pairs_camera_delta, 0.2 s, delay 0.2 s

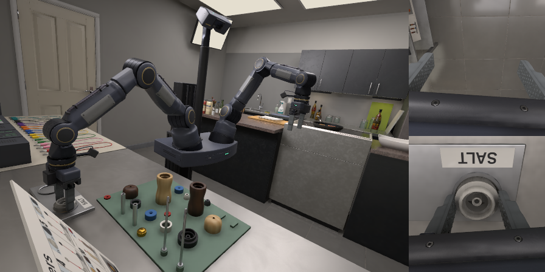R -430 203 621, -12 96 25, 83 23 -50, 54. L 442 -44 984, -11 96 25, 70 -10 70, 110. Base. Camera 1291, 11 -96 -25

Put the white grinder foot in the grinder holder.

R: position x=+0 y=+0 z=+0 rotation rx=-0.4 ry=-0.1 rz=+0.2 grip=+14 | L: rotation rx=-0.1 ry=+0.0 rz=+0.0 | base forward=+0 left=+0 turn_left=+0.0
